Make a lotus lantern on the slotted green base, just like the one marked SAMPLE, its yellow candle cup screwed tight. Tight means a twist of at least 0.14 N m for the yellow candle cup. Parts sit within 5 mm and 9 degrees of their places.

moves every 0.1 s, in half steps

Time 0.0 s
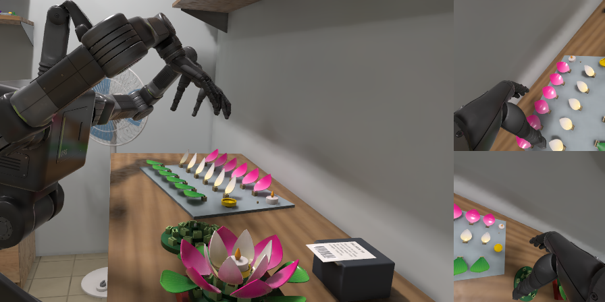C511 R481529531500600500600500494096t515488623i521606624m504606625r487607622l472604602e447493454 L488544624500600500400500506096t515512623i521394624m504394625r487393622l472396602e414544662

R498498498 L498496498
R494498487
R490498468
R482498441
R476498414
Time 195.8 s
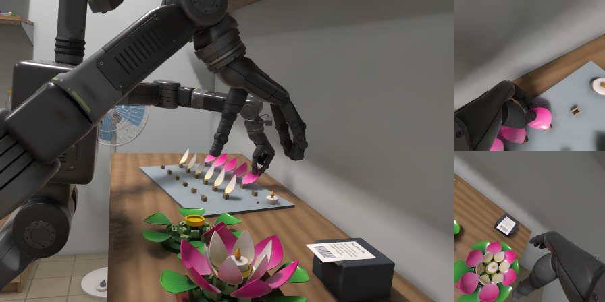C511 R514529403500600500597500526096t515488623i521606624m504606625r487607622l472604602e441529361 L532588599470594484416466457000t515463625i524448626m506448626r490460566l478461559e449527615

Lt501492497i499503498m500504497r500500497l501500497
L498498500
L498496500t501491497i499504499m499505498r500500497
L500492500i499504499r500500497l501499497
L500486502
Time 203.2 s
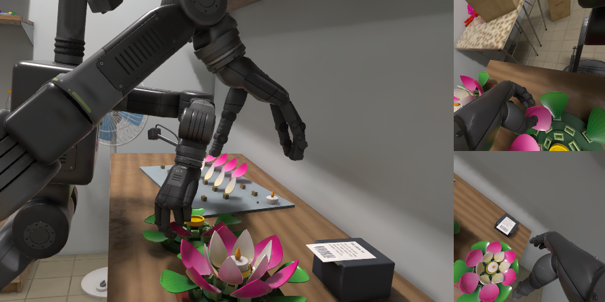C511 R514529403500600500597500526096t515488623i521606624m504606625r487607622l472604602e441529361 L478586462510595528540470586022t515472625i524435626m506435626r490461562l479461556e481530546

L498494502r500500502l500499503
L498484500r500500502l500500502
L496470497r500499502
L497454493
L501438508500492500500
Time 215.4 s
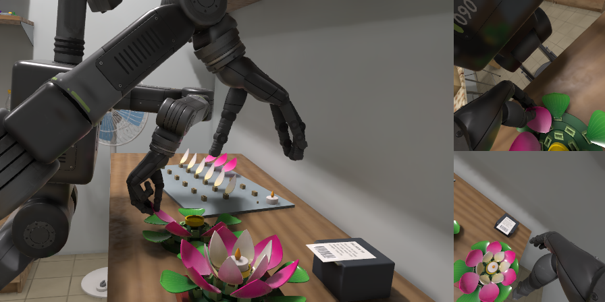C511 R514529403500600500597500526096t515488623i521606624m504606625r487607622l472604602e441529361 L463584482528596502595472514000t515460624i524448626m507447625r490458556l478458551e480529557

L500494502
L500494502
L500496502
hold
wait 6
L500496502502500502500
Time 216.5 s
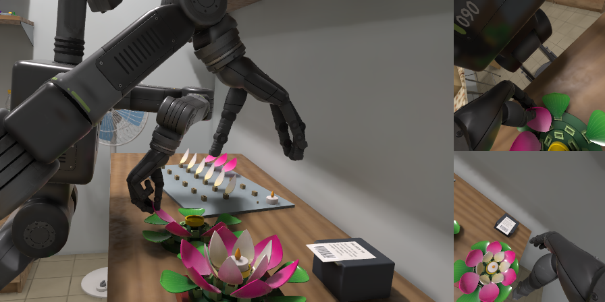C511 R514529403500600500597500526096t515488623i521606624m504606625r487607622l472604602e441529361 L463583482528596502595472514000t515460625i524448626m507447625r490457556l478458551e480528557

L500492500505500507500
L500488498506500511500
L500494500
L498502502
L498508502
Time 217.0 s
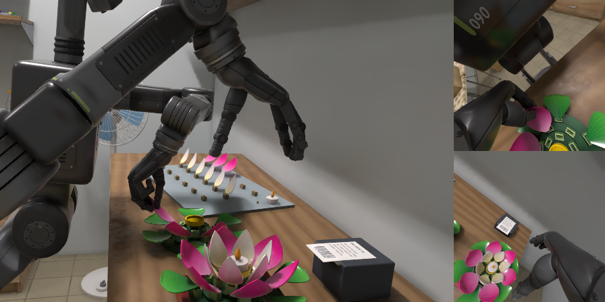C511 R514529403500600500597500526096t515488623i521606624m504606625r487607622l472604602e441529361 L463582482523597505596477513000t515460625i524448626m507447625r490457556l478458551e480529555

L500510502
L500510502
L500510502
L502510502
L502508502
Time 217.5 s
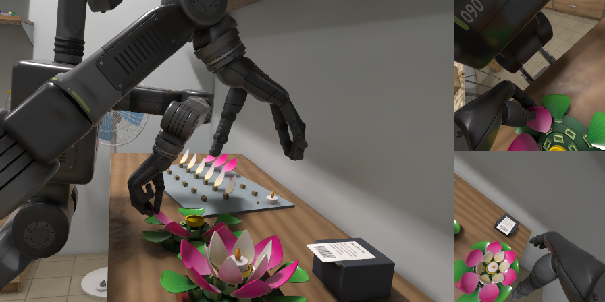C511 R514529403500600500597500526096t515488623i521606624m504606625r487607622l472604602e441529361 L463585482523597505596476513000t515460625i524448626m507447625r490457556l478458551e480530555

L500506502
L500506502
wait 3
Lt500496498i500503499m500502499
Lt500499500i500501500m500501500
Lt500501500i500499500m500499500
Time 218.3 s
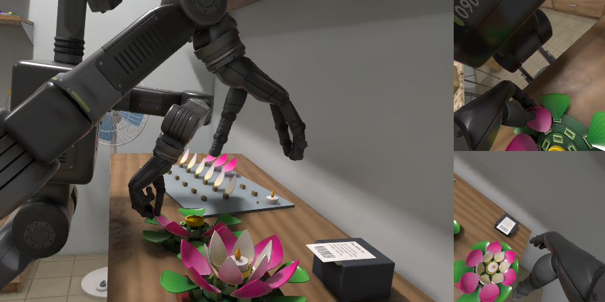C511 R514529403500600500597500526096t515488623i521606624m504606625r487607622l472604602e441529361 L463586482523597505596477513000t515461625i525448626m507447626r490457556l478458551e480531555

Lt500501500i499498500m500498500
Lt500502500i500497500m500497500
Lt500503500i500497500m500497500
Lt500508500i500490500m500492500r500502503l500501503
Lt500509500i499488500m500490500r500503504
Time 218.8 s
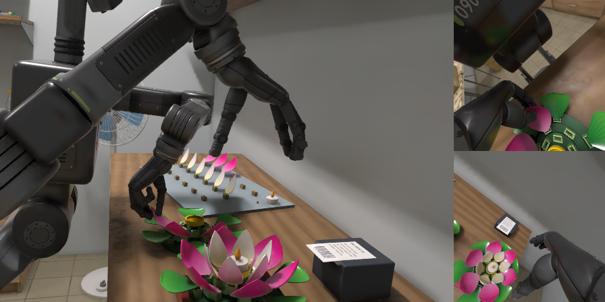C511 R514529403500600500597500526096t515488623i521606624m504606625r487607622l472604602e441529361 L463586482523597505596476513007t515465625i524443626m507442626r490458557l478459552e480531555

Li500491499r500502506l501502506
Li500497499
Ll500500503
Lr500500502l500500502
L498492502r500500502
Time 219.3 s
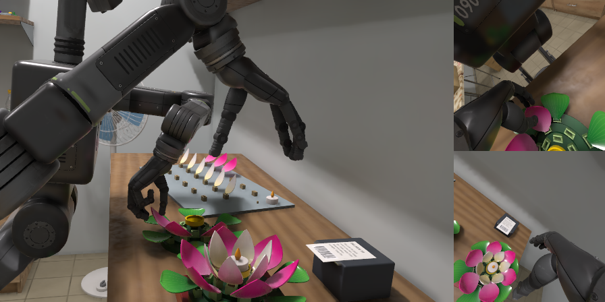C511 R514529403500600500597500526096t515488623i521606624m504606625r487607622l472604602e441529361 L463586482523597505596477513022t515472625i524435625m507434626r490460563l478460558e480531555

L496482501r500500502
L492468501r500500502l501500501
L490454501
L497438520500488500500e499462520
L508422556500466500500e492452570
